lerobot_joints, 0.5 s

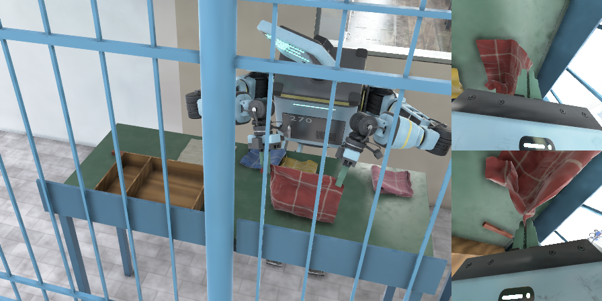R joints 126 35 -74 105 78 -86 -81, 576 -109 176, 44 21 -87, 40 82 40, 2. L joints 125 40 -73 107 79 -85 153, 575 139 173, 44 -22 -87, 89 0 45, 2. Torso joints 341. Base. Camera 1865 113 1170, -79 -22 -58, -27 96 0
{"right_j1.pos": 126.4, "right_j2.pos": 35.2, "right_j3.pos": -74.3, "right_j4.pos": 104.7, "right_j5.pos": 78.2, "right_j6.pos": -85.7, "right_j7.pos": -81.0, "right_grip.pos": 2, "left_j1.pos": 125.1, "left_j2.pos": 40.1, "left_j3.pos": -73.1, "left_j4.pos": 106.8, "left_j5.pos": 78.9, "left_j6.pos": -85.0, "left_j7.pos": 153.2, "left_grip.pos": 2, "t1.pos": 340.9, "forward.pos": 0.0, "left.pos": 0.0, "turn_left.pos": 0.0}

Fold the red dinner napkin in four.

{"right_j1.pos": 121.5, "right_j2.pos": 32.8, "right_j3.pos": -76.2, "right_j4.pos": 97.0, "right_j5.pos": 73.5, "right_j6.pos": -81.1, "right_j7.pos": -79.9, "right_grip.pos": 0, "left_j1.pos": 120.3, "left_j2.pos": 37.4, "left_j3.pos": -75.0, "left_j4.pos": 98.7, "left_j5.pos": 74.9, "left_j6.pos": -80.1, "left_j7.pos": 147.6, "left_grip.pos": 0, "t1.pos": 340.9, "forward.pos": 0.0, "left.pos": 0.0, "turn_left.pos": 0.0}
